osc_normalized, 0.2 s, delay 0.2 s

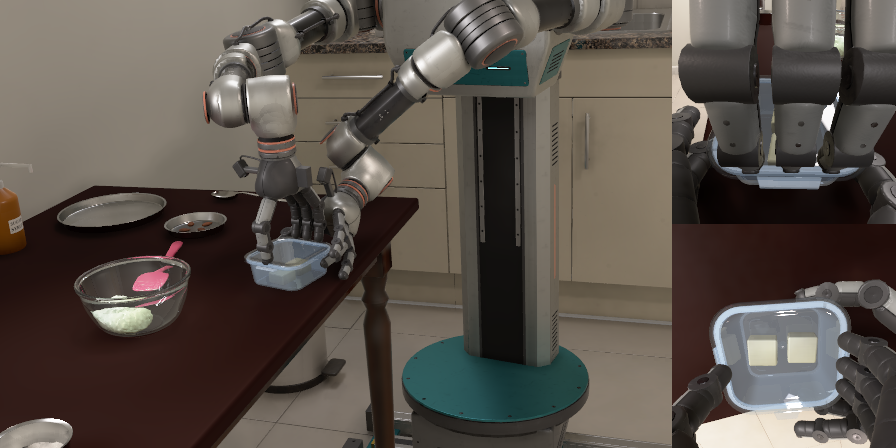R 692 -83 813, -2 0 -100, -100 7 2, 91, tips 0 -55 144, 23 54 146, 0 53 146, -23 54 146. L 662 -77 777, 93 -8 -36, -10 -99 -5, 92, tips 0 59 145, 23 -78 145, 0 -51 146, -23 -78 145. Base. Camera 1899 728 1330, -81 -48 -32, -49 87 -7

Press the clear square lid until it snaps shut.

[0.000, 0.001, 0.058, 0.000, 0.000, 0.000, -0.45, 0.000, 0.000, 0.000, 0.000, 0.000, 0.000, 0.000, 0.006, 0.003, 0.000, 0.000, 0.000, 0.000, 0.000, 0.000, 0.000, 0.000, 0.000, -0.22, 0.000, 0.000, 0.000, 0.000, 0.000, 0.000, 0.000, 0.000, 0.000, 0.000, 0.000, 0.000, 0.000, 0.000, 0.000]
